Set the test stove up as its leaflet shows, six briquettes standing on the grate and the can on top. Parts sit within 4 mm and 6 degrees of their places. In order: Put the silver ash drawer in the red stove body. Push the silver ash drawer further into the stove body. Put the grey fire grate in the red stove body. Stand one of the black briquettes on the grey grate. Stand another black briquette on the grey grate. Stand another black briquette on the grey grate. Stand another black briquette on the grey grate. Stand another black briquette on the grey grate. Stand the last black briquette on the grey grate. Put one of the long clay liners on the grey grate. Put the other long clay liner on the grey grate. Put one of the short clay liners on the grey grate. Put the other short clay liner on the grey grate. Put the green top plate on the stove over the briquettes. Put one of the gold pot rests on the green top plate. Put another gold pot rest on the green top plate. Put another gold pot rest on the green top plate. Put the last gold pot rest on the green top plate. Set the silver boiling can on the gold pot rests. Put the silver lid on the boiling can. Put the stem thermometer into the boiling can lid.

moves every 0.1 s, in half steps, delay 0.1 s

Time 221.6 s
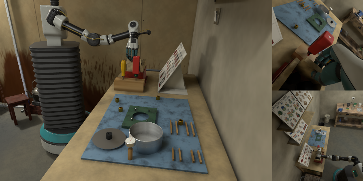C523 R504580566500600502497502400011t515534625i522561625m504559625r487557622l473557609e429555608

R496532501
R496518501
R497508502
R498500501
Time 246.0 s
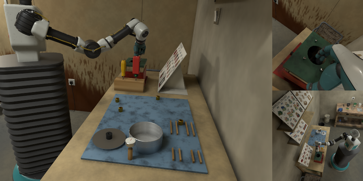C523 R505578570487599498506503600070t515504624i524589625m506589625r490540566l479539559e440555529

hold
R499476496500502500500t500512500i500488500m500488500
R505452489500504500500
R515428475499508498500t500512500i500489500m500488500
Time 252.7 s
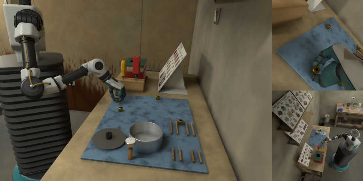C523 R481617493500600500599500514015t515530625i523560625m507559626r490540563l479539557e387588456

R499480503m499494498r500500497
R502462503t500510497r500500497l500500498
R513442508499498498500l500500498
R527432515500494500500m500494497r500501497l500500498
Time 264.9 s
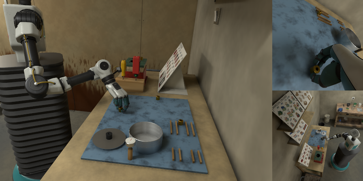C523 R488617466500600499580499440021t515529625i524566625m506565625r490540566l479539560e393586454

Rt500505500i500496500m500495500
Rt500500499i500496501m501500500
Rt500500499i499496500m500501499
Rt500506498i499499499m500497498l500500499
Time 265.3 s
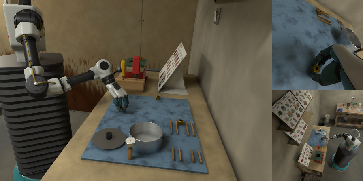C523 R488617466500600499580499440017t515531625i524562626m507563626r490540566l479539560e393586454

Rt501512497i499499498m499495498r500500498l500501498
Rr500500497l501500497
Ri499497499m500495499l501500497
Ri499496499r500500497l501500497
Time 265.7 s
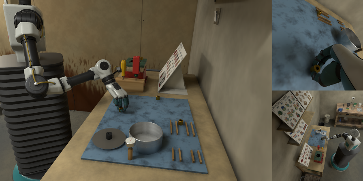C523 R488617466500600499580499440015t515533624i524563625m506563625r490540564l479539558e393586454

R499494503i499495499m500494498r500500497
R499478503t500509498l500500498
R499458503r500500497l500500498
R503434505500498500500l500500498
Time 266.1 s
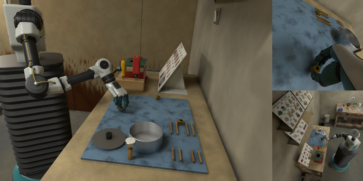C523 R488615466500600499580499440015t515533624i523563625m506562625r491540561l479539555e394585454

R510414510500496500500t501510497m500494498r500500497l500501498
R519402521500490500500r499501498l500501498
R528398534500486500500t501511497
R538400544500482500500r499501499l500501499
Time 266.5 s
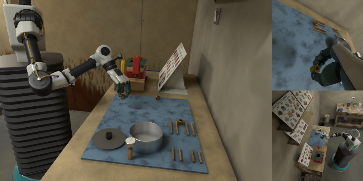C523 R491597469501600499583499444014t515533624i523563625m506562625r490540558l479540552e401580450

R542404551500478500500m500493497r500501499l500501499
R547410555500474500500
R551416560500472500500
R552422566500470500500t500512497r500501499
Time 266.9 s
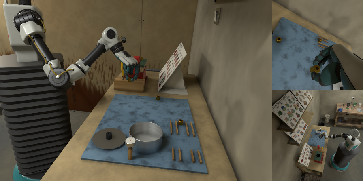C523 R501578480500600500591500459014t515533625i523563625m507562625r490541557l478541551e417579465

R551426571500468500500i500495499
R550430577499466498500r500501499
R548436581499464498500r500501499l500501500
R544444586499462498500
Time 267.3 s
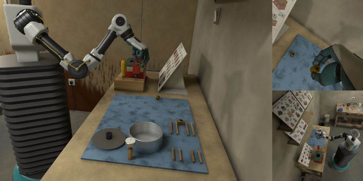C523 R512563495500600500598500482014t515533625i524562625m507562625r490542556l478541551e433573487

R539450589499462498500
R529458592502462499500
R521464595502462499500
R514474595502462499500
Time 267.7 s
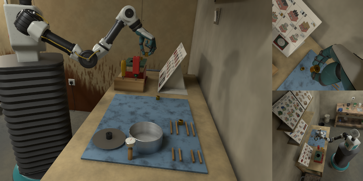C523 R520555512500600499600500507014t515533625i524562625m507562625r490543556l478542551e441563504

R508480596501462497500
R500488599499462498500
R493496602500462500500
R484506601502462499500
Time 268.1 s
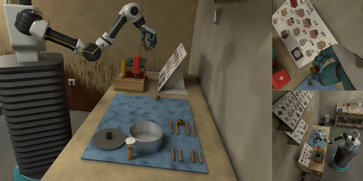C523 R522551535500600499593500538014t515533625i524562625m507562625r490543556l478542551e443557517

R478514602502462499500
R474526603500462500500
R471536600500464500500t502512497m499492497
R470550594500466500500
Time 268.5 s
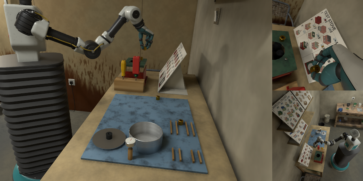C523 R518556557500600499578500562014t515533625i524562625m507562625r490543556l478542551e440556529

R471560585502470499500
R476564565502478499500
R482564541500484500500
R489552522
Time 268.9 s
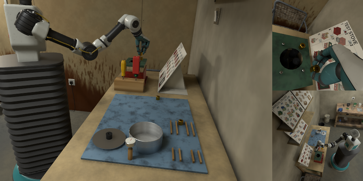C523 R513569572501600500565500576014t516533625i524562625m506562625r490543556l478542551e434560536

R494538509
R497518502502500499500
hold
R497496499
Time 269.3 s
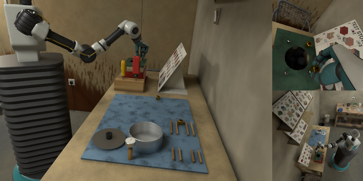C523 R513577574501600500563499578014t516533625i524562625m506562625r490543556l478542551e431564537

hold
Rt500512496
hold
hold
R496496501
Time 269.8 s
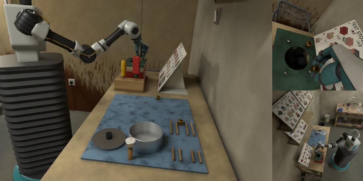C523 R513577574501600500563499578014t516533625i524562625m506562625r490543556l478542551e431564536

hold
hold
hold
R494502499499500503500
R493508500498500504500
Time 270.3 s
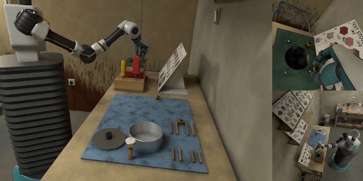C523 R512577574501600500563499578014t516533625i524562625m506562625r490543556l478542551e431564536

R494512499498500504500
R496512501
R497510499
R498510501
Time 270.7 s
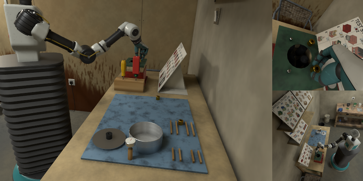C523 R512580574498600499563502578014t515533625i524562625m506562625r490543556l478542551e430565536

R498508501
R496504501
R496500501
Rt499511497
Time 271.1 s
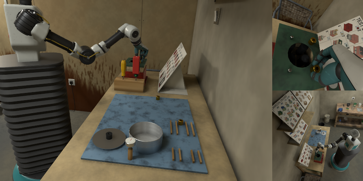C523 R512582574498600499563502578014t515533625i524562625m506562625r490543556l478542551e430566536

hold
hold
hold
Rt500509498i499497499m500495498
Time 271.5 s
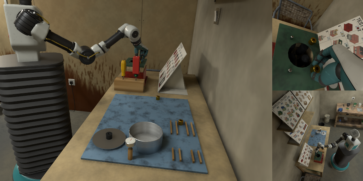C523 R512582574498600499563502578015t515532625i524562625m506562625r490543556l478542551e430566536

Rt500503499i500499499m500498499
Rt500499500i500501500m500501500
Rt500497500i500503500m500503500
Rt500495500i500505500m500505500
Rt500491499i500508500m500509500r500498504l501498503
Rt500494499i500505500m500505500r500499504l500499503
Rr500498507l500499504
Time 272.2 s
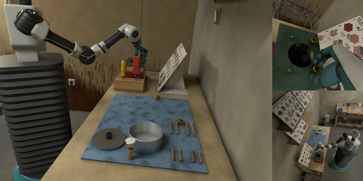C523 R512582574498600499563502578028t515525625i524569625m506569625r490542558l478541552e430566536

R498494501l500499502
R498476501t500501500r500500504l501497504
R502456499r500500502l501499504
R524452489500506500500r500500502
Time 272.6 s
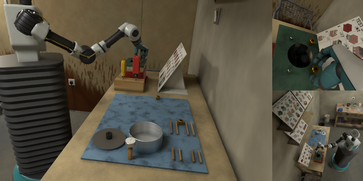C523 R512580574498600499563502578031t515524624i524570625m506570625r490541563l479539557e430565536

R550464473500514500500r500500502l500500502
R574478459500520500500r500500502l500500501
R587490450501522497500
R588498444501524497500
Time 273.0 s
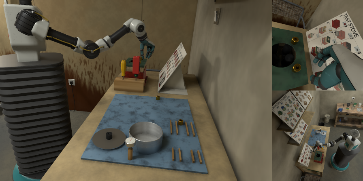C523 R524574567498600499571502571030t515524624i524570625m506570625r490541566l479539559e437557533

R582504439501526497500
R572508429501528497500
R559512420499530498500
R545518411499530498500
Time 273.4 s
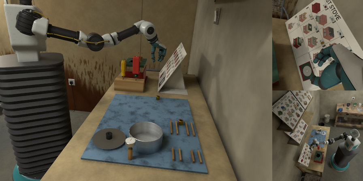C523 R541576553498600500583502556030t515524624i524570625m506570625r490541566l479539560e446544526

R529524405499530496500
R511532403499528496500
R495536404499526498500
R485540404500524500500
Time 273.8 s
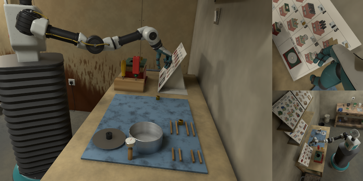C523 R547582533500600500593500537030t515524624i524570625m506570625r490541566l479539560e448546518

R477544407500522500500
R473552414499522498500
R471560423499520498500
R474566438500514500500
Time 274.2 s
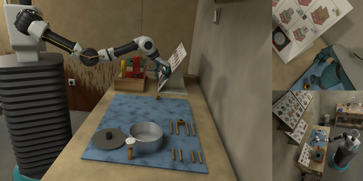C523 R543593513500600500598500521030t515524624i524570625m506570625r490541566l479539560e443561506

R480566453500510500500
R489556474500506500500
R493544490
R496522498
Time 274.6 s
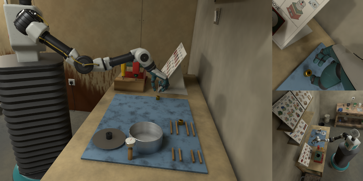C523 R540606504500600500599500515030t515524624i524570625m506570625r490541566l479539560e437570498

R496506501
hold
hold
R497516499500502500500
R497536499
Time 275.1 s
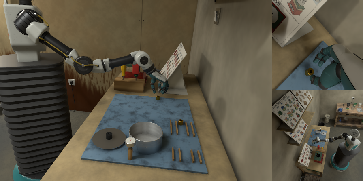C523 R540609504500600500599500515030t515524624i524570625m506570625r490541566l479539560e437571498

R497540502
R497528502
R497512502
R497502499
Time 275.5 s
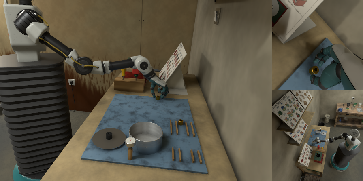C523 R540616504500600500599500514030t515524624i524570625m506570625r490541566l479539560e436571499

hold
hold
Rt500504500i500496500m500495500
hold
Rt500504500i500496500
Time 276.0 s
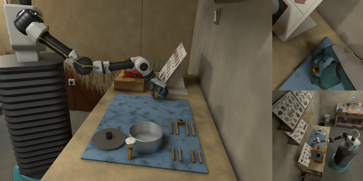C523 R540617504500600500599500514029t515525624i524569625m506569625r490541566l479539560e436571499

Rt500504500i500496500m500495500
Ri500496500m500495500
Rt500504500i500496500
R497496502t500501500i500495500
